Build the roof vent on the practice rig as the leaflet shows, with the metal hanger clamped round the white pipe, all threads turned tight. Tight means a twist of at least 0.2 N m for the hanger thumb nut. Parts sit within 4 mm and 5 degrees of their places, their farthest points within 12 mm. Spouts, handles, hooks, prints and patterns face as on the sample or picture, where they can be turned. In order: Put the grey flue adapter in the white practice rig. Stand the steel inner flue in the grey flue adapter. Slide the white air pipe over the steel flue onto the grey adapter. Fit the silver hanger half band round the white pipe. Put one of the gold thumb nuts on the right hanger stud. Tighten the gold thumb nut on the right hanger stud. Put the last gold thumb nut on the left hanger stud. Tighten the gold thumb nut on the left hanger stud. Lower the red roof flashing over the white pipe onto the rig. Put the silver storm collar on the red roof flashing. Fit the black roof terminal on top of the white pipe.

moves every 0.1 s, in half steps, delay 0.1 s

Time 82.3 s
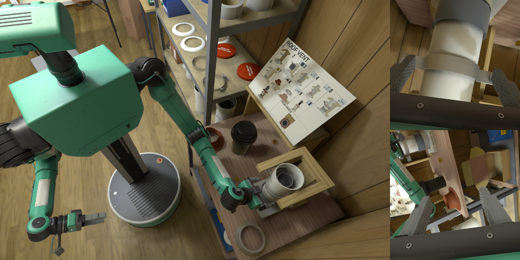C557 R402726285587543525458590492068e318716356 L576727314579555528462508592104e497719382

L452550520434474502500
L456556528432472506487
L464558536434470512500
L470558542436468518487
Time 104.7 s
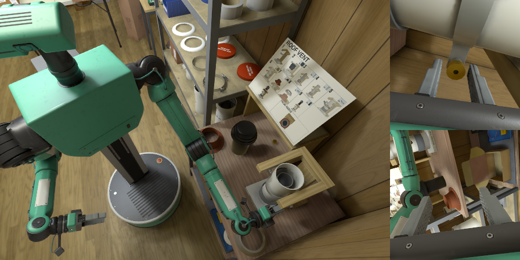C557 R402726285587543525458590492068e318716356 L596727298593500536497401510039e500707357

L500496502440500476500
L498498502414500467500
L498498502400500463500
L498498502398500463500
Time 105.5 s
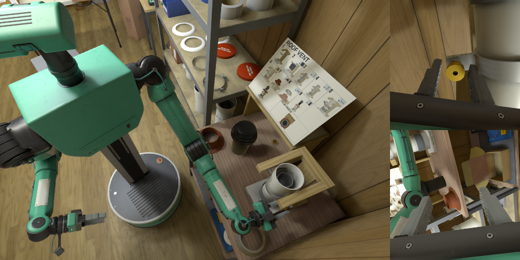C557 R402725285587543525458590491068e318716356 L597727299593500536465478591039e498708357

L500498502398498463500
L500498504396498461500
L498496502396500461500
L498498502398500461500
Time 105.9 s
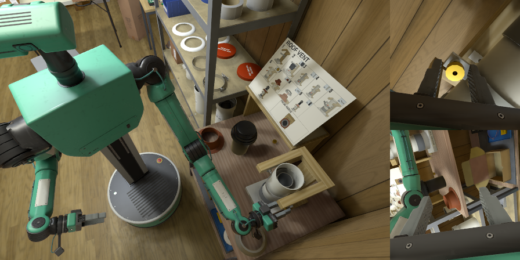C557 R402726285587543525458590491068e318716356 L597727298593500537470556577039e497708356

L498498502398500463500
L500498502398500463500
L500498502396500463500
L500498502396500461500
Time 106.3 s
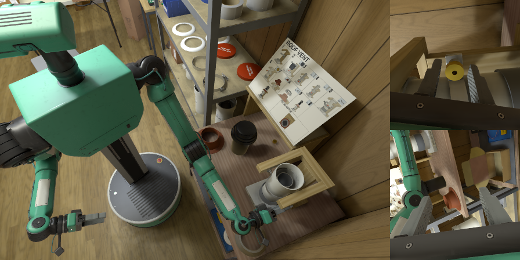C557 R402726285587543525458590492068e318716356 L597727298593500536494598517039e496708356

L498498502396500461500
L498498502398500463500
L498498502398500463500
L500498502398500461500
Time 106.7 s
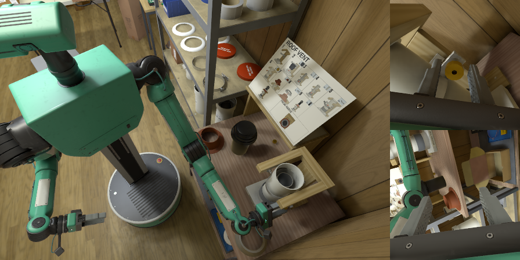C557 R402726285587543525458590492068e318716356 L596727298593500536521581445039e495709355

L500498502396500461500
L500498502396500463500
L498498502398500463500
L498498502398500463500
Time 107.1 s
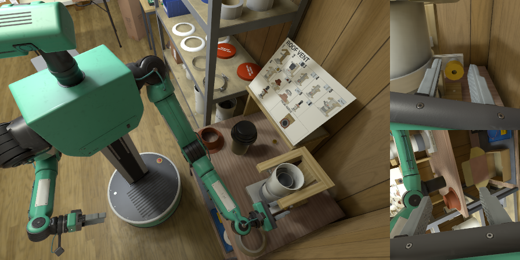C557 R402726285587543525458590492068e318716356 L597727298593500536536513408039e495708355

L498498502396500463500
L500498502396500461500
L500498502398500461500
L500498502404500465500
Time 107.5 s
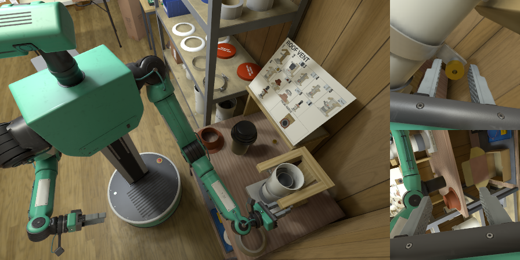C557 R402725285587543525458590491068e318716356 L596727298593500536529437428039e495709355

L498498502438500478500
hold
hold
hold
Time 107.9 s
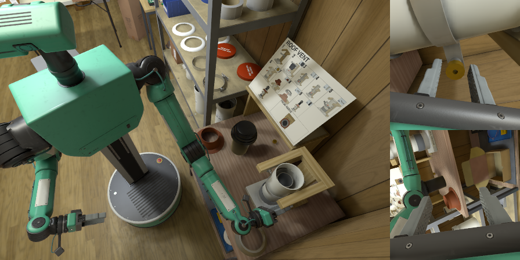C557 R402726285587543525458590491068e318716356 L596727298593501536515408464039e494709355

L500498502500500500474
hold
hold
hold
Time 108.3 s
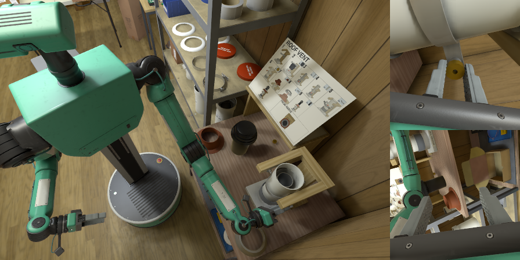C557 R402726285587543525458590492068e318716356 L597727298593501536515408464025e494709355

L498498502524500508500
L498498502564500524500
L498498502594500533500
L498498502604500537500e498498496
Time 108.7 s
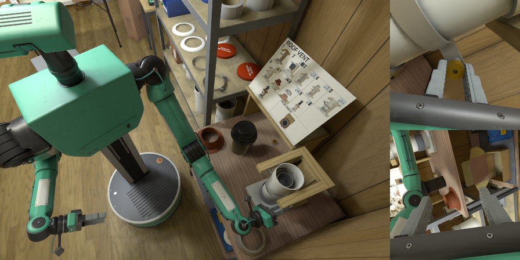C557 R403726285587543525458590491068e318716356 L597727298593501536525425438024e495709355

L498498502606500539500
L498498502606500539500
L500498502604500539500
L500496500604500539500
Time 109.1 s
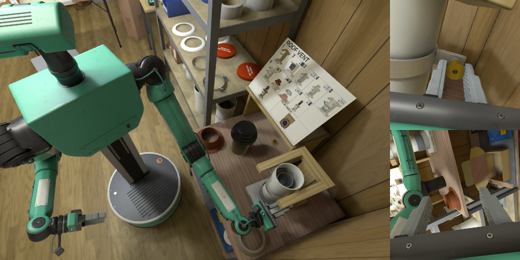C557 R402725285587543525458590492068e318716356 L597727299593500537537498407024e495709354

L500496500606502539500
L500498500606502539500
L500498500606502539500
L500498500604502539500
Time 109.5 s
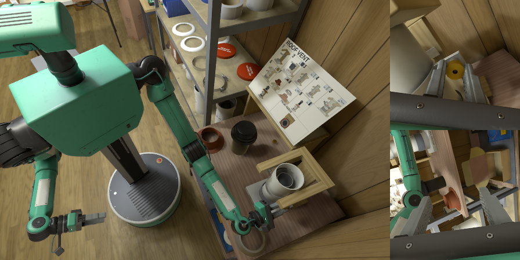C557 R402725286587543525458590491068e318716356 L596727299593500537525573436024e495708355

L500498500604502539500
L500498498606502539500
L500498498606502539500
L500500498606502539500
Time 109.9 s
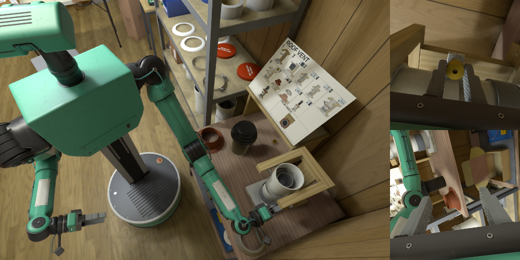C557 R402725286587543525458590491068e318716356 L596727299593500537498600507024e496708356

L500500498606502539500
L500500498606502539500
L500500500604502539500e498502498
L500502500604502539500
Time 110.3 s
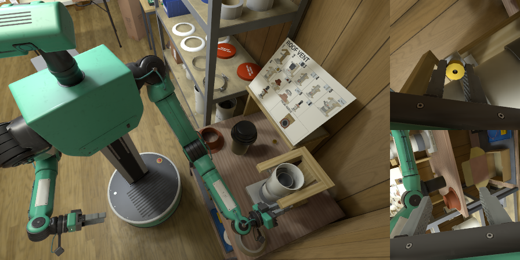C557 R402725286587543525458590491068e318716356 L597726299593500537471562573024e497708356

L500502500606502539500
L500502500606502541500
L500502500606502541500
L500502500604500541500
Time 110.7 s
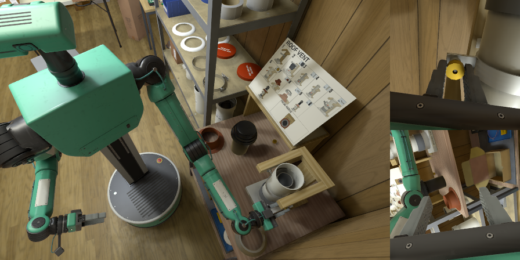C557 R402726285587543525458590491068e318716356 L597726299593500537464485592024e497708356

L500502500604500539500
L498502502606502541500
L498502502606502541500
L498502502606500539500
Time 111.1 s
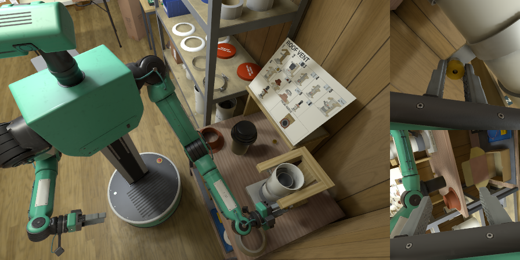C557 R402726285587543525458590492068e318716356 L597726298593500537480417551024e499708357

L498500502582500531500
L498500502540500516500
hold
hold
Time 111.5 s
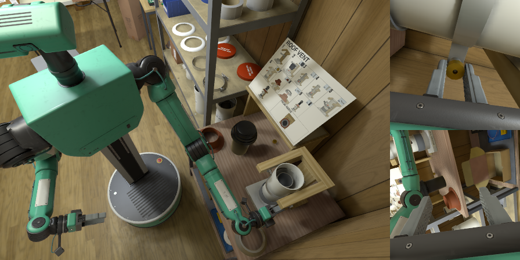C557 R402726285587543525458590492068e318716356 L597727298593500537497400508024e500707357

L498500502496500500514
L498500502492500498500
L498498502484500494500
L500496502470500488500
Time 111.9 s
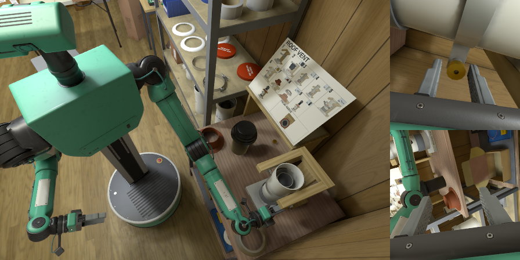C557 R402726285587543525458590492068e318716356 L597727298593500537496401512038e499707357

L500498502440500478500
L500498502412500467500
L498498502400500463500
L498498502398500461500
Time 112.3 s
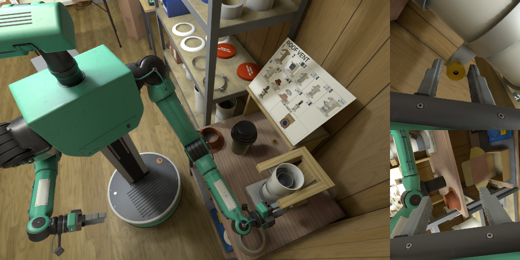C557 R402725285587543525458590491068e318716356 L597727299593500536478420556038e499708357

L498498502398500461500
L500498500398500463500
L500498502396500463500
L500496502396500461500
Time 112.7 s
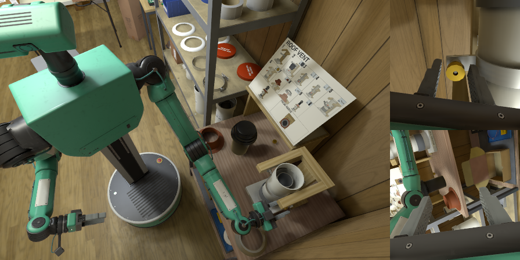C557 R402725285587543525458590492068e318716356 L597727298593500536464488593038e498708357

L498498502398498461500
L498498502398500463500
L500496502396500463500
L500498504396500461500
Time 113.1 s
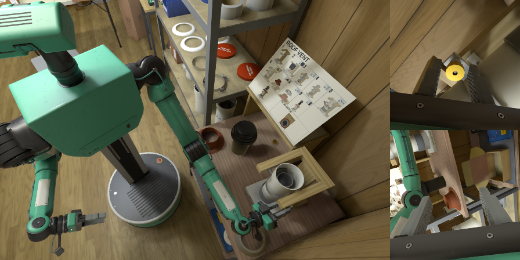C557 R402726285587543525458590492068e318716356 L597727298593500536472563572038e497708356

L498498502398498461500
L498500502398500463500
L500496500396500463500
L498498502396500463500
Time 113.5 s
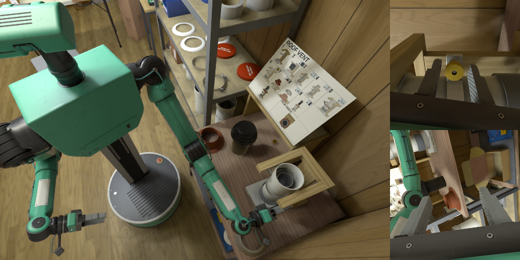C557 R402726285587543525458590492068e318716356 L597727299593500536497600507038e497708356

L498498502398500461500
L498498502398500461500
L500498502396500463500
L500498502396500463500
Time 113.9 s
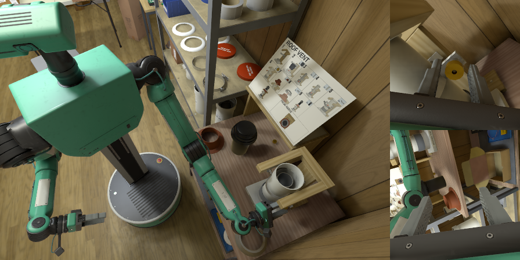C557 R402726285587543525458590492068e318716356 L597727298593500536525574438038e496708355

L498498502398500463500
L498498502398500461500
L500498502396500461500
L500498502396500463500
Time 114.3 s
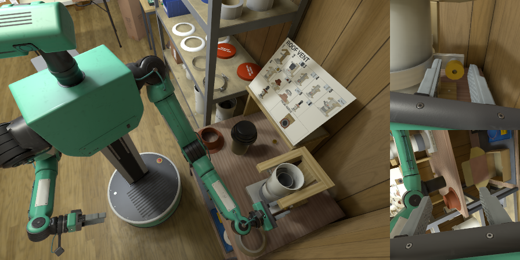C557 R402726285587543525458590491068e318716356 L597727299593500536536503407038e495709355

L500498502398500463500
L498498502398498463500
L498498502398500461500
L498498502404500463500
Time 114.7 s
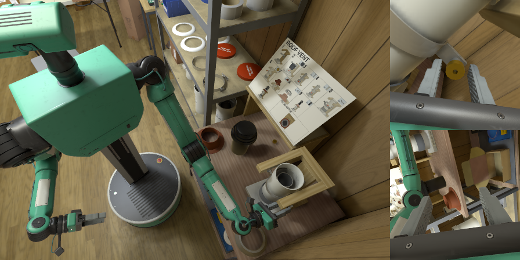C557 R402725285587543525458590491068e318716356 L597727298593501537527430434038e495708355

L500498502438500476500
hold
hold
hold
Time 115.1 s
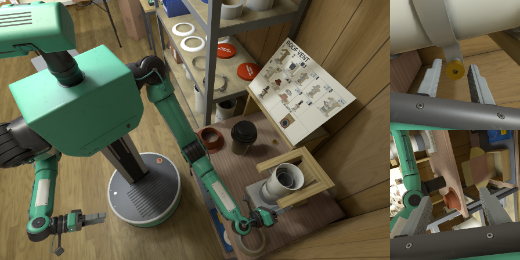C557 R402726285587543525458590492068e318716356 L597727298593500537514408464038e495708354

L498498502500500500474
hold
hold
hold
L500498502522500510500e494500494
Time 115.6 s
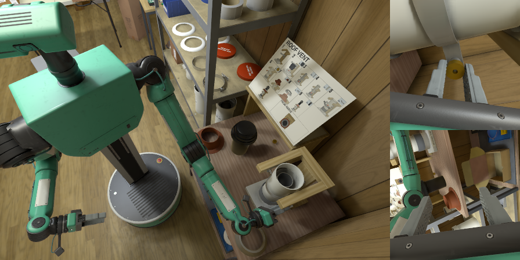C557 R402726285587543525458590491068e318716356 L597727298593500537514408464024e495708355

L500498502564500524500
L500498502594500535500
L500498502604500539500
L500498502606500539500
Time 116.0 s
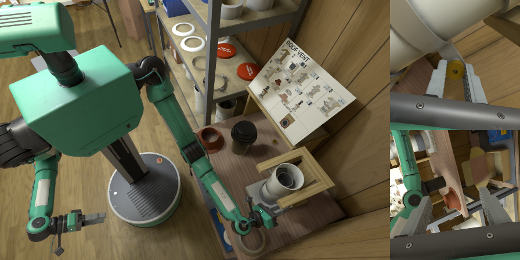C557 R402726285587543525458590492068e318716356 L597727298593500537527432431024e494709354

L500498502606500539500
L500498502604500539500
L500496502604500539500
L500496500606502539500
